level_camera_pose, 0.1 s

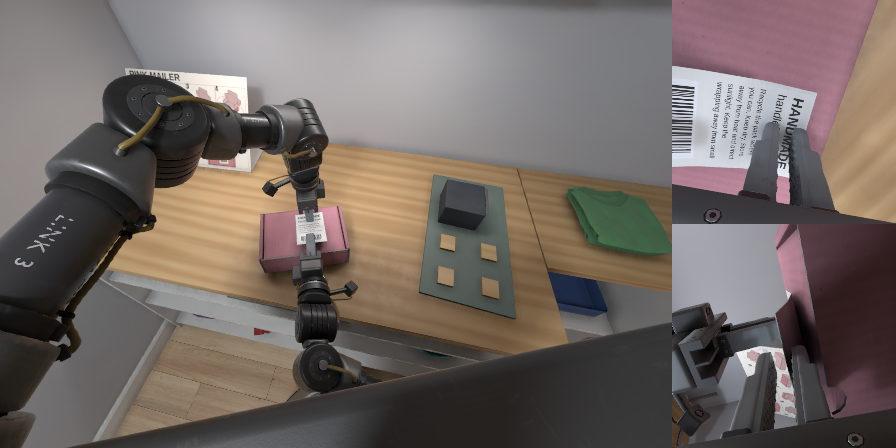R -63 551 362, -11 10 99, 2 99 -10, 14. L -73 561 455, 0 100 0, -15 0 99, 10. Head -10 53. Camera 647, 0 80 60, 100 0 0
R484638341489510599502599490014 L482640364500600500485500599010 E500500

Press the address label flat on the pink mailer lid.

R485638339 L482641364500600499485501599010
